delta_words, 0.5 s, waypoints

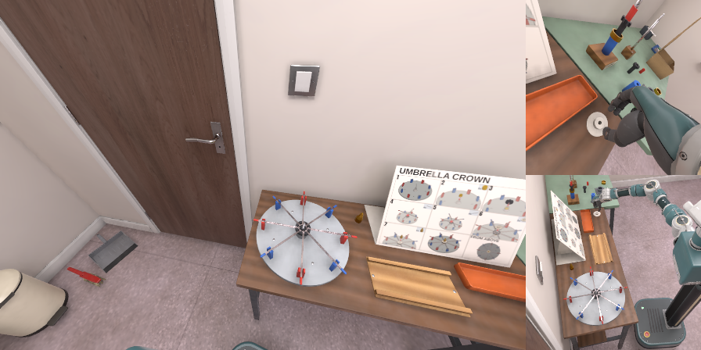R 803 584 72, 1 100 0, 99 -1 13, 32, tips 15 23 124, 24 70 125, 7 70 125, -10 41 65, -21 39 60. Base. Camera 639, 0 67 74, 100 1 0

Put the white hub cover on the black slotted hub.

R left 2 down 3 away 1 tipaway 0 close 1t500500500r500500500l500500500 B500500500
